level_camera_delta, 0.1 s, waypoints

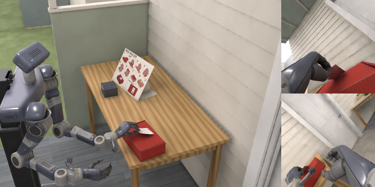R -188 1178 1204, 55 8 83, 83 0 -56, 41, tips 15 19 125, 21 74 126, 4 75 125, -12 75 122, -27 77 109. L -17 1169 1469, 79 43 44, -37 91 -21, 0, tips 15 -42 123, 20 -53 125, 5 -52 124, -12 -48 120, -28 -51 109. Base. Camera 2085, 0 52 85, 100 0 0

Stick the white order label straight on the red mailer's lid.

R500500500500500499501t500499500i500500500m500500500r500500500l500500500 L499500501500502500500t501488495i500508497m500505498r500501499l500499500 B500500500
